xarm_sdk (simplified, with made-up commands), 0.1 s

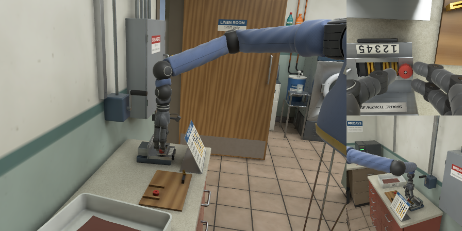R 699 -508 99, 1 1 -100, 22 98 1, 24, tips 0 -24 177, 15 23 178, -15 22 178. Camera 676 745 650, -2 -95 -30, -100 1 3
arm.set_servo_cartesian([698.6, -507.7, 98.9, 179.6, 0.3, 167.3])
arm.set_gripper_position(134)
arm.move_thumb(0.0, -23.9, 176.6)
arm.move_index(15.2, 22.8, 178.2)
arm.move_middle(-15.2, 22.3, 178.1)

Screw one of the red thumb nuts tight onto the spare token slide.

arm.set_servo_cartesian([699.5, -507.5, 99.0, 179.8, 0.6, 191.8])
arm.set_gripper_position(133)
arm.move_thumb(0.0, -23.3, 176.6)
arm.move_index(15.2, 22.2, 178.5)
arm.move_middle(-15.2, 21.7, 178.0)
